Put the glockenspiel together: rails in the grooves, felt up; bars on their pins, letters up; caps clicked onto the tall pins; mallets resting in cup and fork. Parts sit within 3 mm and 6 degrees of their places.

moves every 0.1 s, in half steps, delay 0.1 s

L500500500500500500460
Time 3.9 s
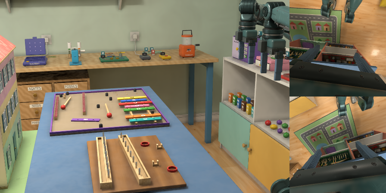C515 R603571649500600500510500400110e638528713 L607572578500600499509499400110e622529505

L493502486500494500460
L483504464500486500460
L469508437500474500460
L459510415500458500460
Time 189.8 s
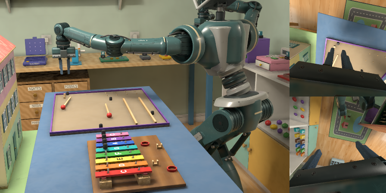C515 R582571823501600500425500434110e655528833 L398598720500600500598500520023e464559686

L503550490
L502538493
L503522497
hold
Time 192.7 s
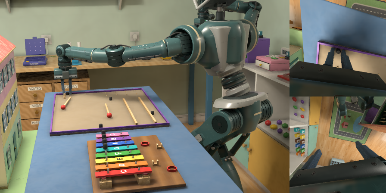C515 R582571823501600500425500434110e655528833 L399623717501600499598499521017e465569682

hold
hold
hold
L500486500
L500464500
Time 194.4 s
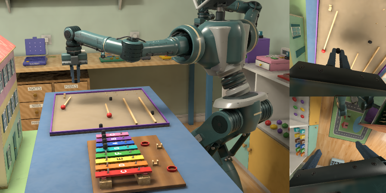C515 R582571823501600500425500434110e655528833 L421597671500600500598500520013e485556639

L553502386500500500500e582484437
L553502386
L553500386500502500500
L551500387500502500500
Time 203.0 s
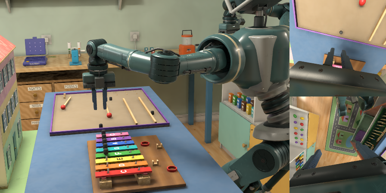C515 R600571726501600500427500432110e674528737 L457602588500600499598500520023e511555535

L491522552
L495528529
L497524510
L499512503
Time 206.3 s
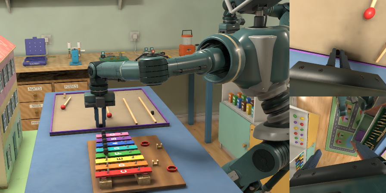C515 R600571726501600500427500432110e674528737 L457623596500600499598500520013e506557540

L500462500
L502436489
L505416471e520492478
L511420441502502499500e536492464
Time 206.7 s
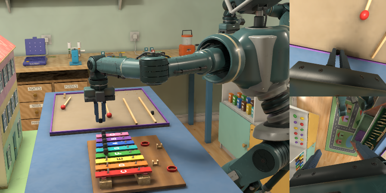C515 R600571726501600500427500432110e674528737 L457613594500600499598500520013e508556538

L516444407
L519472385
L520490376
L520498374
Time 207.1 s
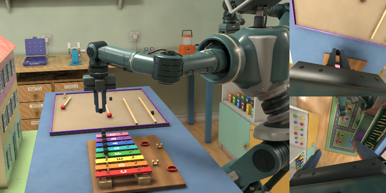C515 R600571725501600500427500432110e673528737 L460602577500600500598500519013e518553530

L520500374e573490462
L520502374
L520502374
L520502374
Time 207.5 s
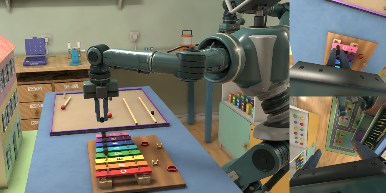C515 R600571726500600500427500432110e674527737 L464602550500600500598500519013e534550521

L520500376e546500486
L520500381e537506489
L519502390
L515504404498500501500
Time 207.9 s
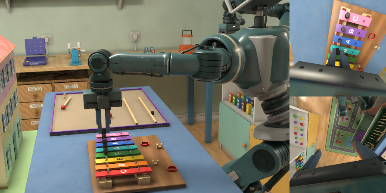C515 R601571725501600500427500432110e674528737 L469602520501600500598499519013e545550518

L511508422
L508512444
L505518466
L502516482
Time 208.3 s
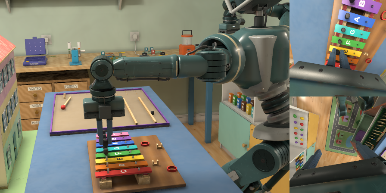C515 R600571725500600500427500432110e674528737 L471604505500600500598500519013e546550518

L502508493
L500502500
hold
hold
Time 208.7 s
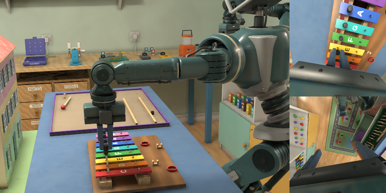C515 R600571726501600500427500432110e674528737 L472606504500600500598500519013e546550518

hold
L500508500
L502516499
L502518499
L500514500
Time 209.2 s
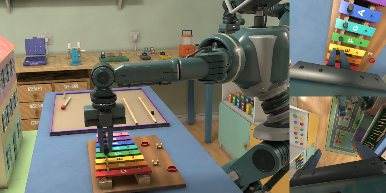C515 R600571726501600500427500432110e674528737 L472608504500600500598500519013e546551518

L500510500
L500510500
L500508500
L500508500
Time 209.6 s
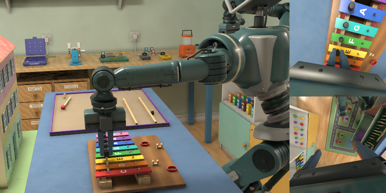C515 R600571726501600500427500432110e674528737 L472611504500600500598500519013e546552517

L500508500
L500508500
L500508500
L500506500e497510499
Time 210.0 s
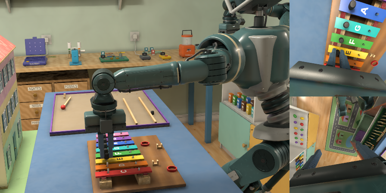C515 R600571726501600500427500432110e674528737 L472612504500600500598500519013e546552517

hold
hold
L500502500500500500510
hold
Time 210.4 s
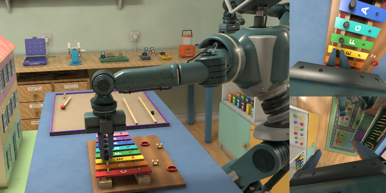C515 R601571726501600500427500432110e674528737 L472612504500600500598500519013e546553517

hold
hold
L500494500
L501472504
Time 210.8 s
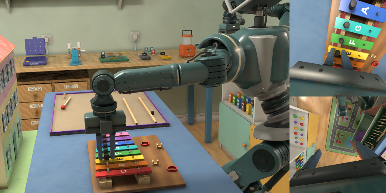C515 R600571726501600500427500432110e674528737 L472612504500600500598500519023e546553517

L505450513500498500500
L513446549499488498500
L522454588499476498500e527482497
L530472615500468500500e530490496
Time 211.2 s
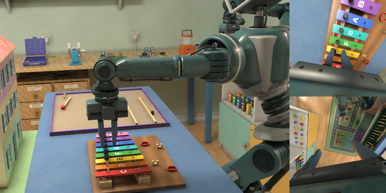C515 R600571725501600500427500432110e673528737 L474603511501600499597499525023e548550517

L535488625502462499500e527492497
L536498632502456499500e515492499
L536502632502452499500e501490502
L536500632502450499500e489488504
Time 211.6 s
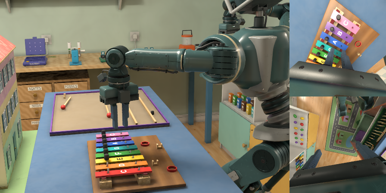C515 R600571726501600500427500432110e673528737 L481601538500600499586500552023e553547517

L536500632504446499500e476494504
L534500634502444499500e458496508
L534500634502444499500e443496514
L536502634501444497500e428498519
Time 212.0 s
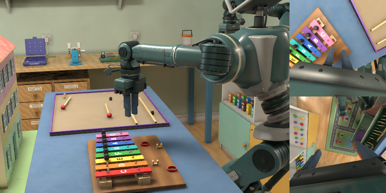C515 R600571725501600500427500432110e673528737 L488601566500600499559501581023e548545518

L536500632502444499500e413506529
L536500632502446499500e398514540
L536500632502448499500e384526556
L536500632501450497500e371546575
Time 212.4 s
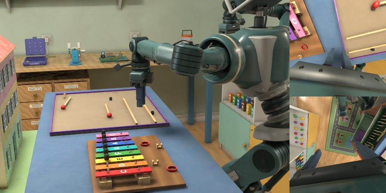C515 R601571725501600500427500432110e673528736 L496601594500600499523501597023e530546524

L535502630501454497500
L532502622500460500500
L531504612500466500500
L525512595500474500500
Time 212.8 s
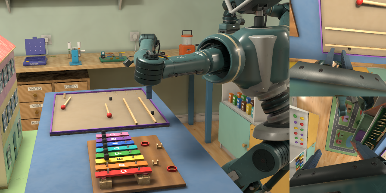C515 R600571726501600500427500432110e673528737 L503601621500600499491501600023e503558544

L519520574500482500500
L513526544
L505528521502498499500
L501518508
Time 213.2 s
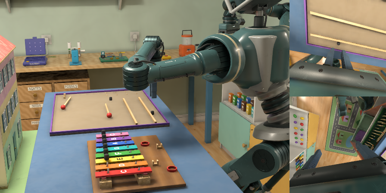C515 R600571726501600500427500432110e674528737 L507605634500600499481501598023e492566562

L501506502
hold
hold
hold
L500524500500500500503
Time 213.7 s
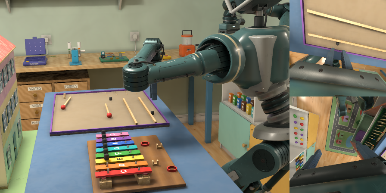C515 R600571726501600500427500432110e674528737 L507607635500600500481500598023e492567563

L500550500
L499562498
L499558498
L499546498500498500500
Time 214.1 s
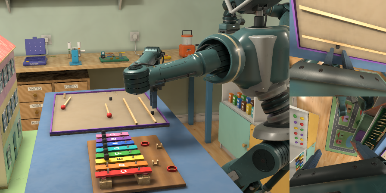C515 R600571726501600500427500432110e674528737 L507619635500600500481500598026e493570561

L499532498
L500516500
L500506500
hold
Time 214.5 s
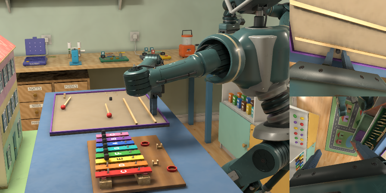C515 R600571726501600500427500432110e674528737 L507623634500600500480500598026e493571561

L500500500
hold
hold
L500500500500500500474
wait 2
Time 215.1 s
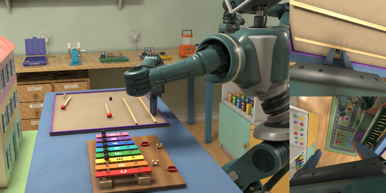C515 R600571726501600500427500432110e674528737 L507623634500600500480500598019e493571561

hold
hold
hold
L500484500
L500458500
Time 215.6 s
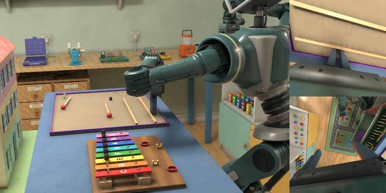C515 R600571726501600500427500432110e674528737 L507622634500600500480500598013e493570561

L498432488
L493410467
L485416433
L477446398
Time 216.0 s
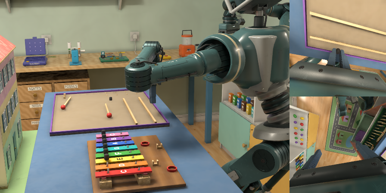C515 R600571726501600500427500432110e674528737 L505605627500600500480500598013e496563553

L472476376
L470492371500500500500e626426375
L469498369
L468500367
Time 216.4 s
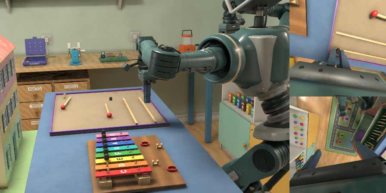C515 R601571726501600500427500432110e674528737 L500602604500600500480500598013e514551533

L468500367
L469500369e611478461
L469500369501502502500e598494472
L468502367
